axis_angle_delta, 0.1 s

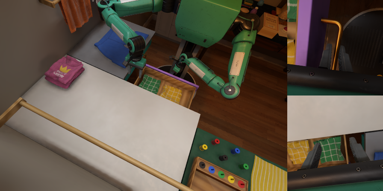R 558 -245 942, 11 5 -99, 1 -100 -5, 60. L 256 -53 706, 16 -27 -95, -99 2 -17, 15. Base. Camera 1071 -23 1664, -48 -13 -87, -41 91 9

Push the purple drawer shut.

right position: 0.1 0.0 -0.1; rotation: -0.48 0.87 0.10 0.1
left position: 1.9 0.0 -0.1; rotation: -0.08 -0.99 0.12 2.4; gripper: 1.3
base: 0.0 0.0 0.0
